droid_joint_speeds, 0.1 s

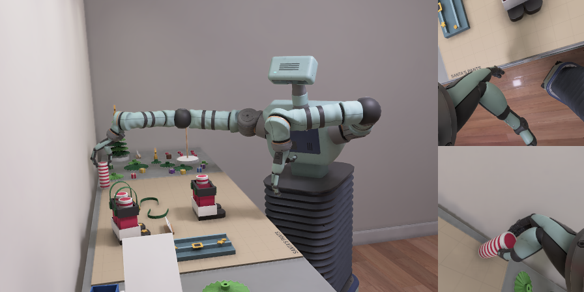R joints 63 90 -40 57 89 -78 66, 573 -690 110, -1 0 -100, 58 -81 0, 33, tips 13 16 104, 18 62 105, 3 62 105. L joints 118 52 -89 85 151 -112 79, 514 113 135, -71 18 -68, -66 16 73, 81, tips 12 31 89, 18 -110 89, 4 -111 91. Torso joints 123. Base. Camera 1842 672 539, -83 -52 -20, -52 85 -3

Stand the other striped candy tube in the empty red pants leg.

[0.20, 0.03, 0.06, -0.05, 0.06, -0.26, -0.03, 0.77, 0.000, 0.000, 0.000, 0.000, 0.000, 0.000, 0.000, 0.000, 0.000, 0.00, 0.01, 0.00, 0.01, 0.00, 0.00, 0.00, 0.00, 0.000, 0.000, 0.000, 0.000, 0.000, 0.000, 0.000, 0.000, 0.000, 0.000, 0.000, 0.000, 0.00]
